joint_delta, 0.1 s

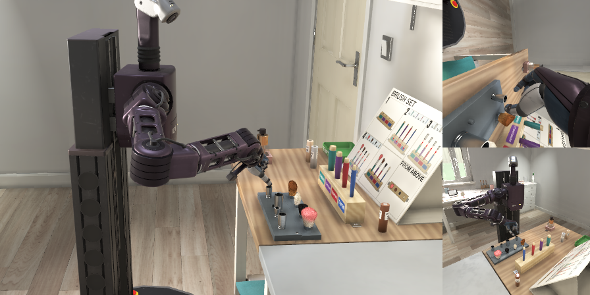R joints 45 80 -53 129 109 -43 -92, 393 -161 71, 59 25 -77, -39 92 0, 19, tips 13 18 105, 13 61 106, 5 36 62, -8 34 55, -17 33 50. Torso joints 557. Base. Camera 351 -1564 637, -5 95 -32, 100 6 1

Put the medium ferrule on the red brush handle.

R480484487481484514481499t500500500i500499500m500500500r500500500l499500499 B500500500
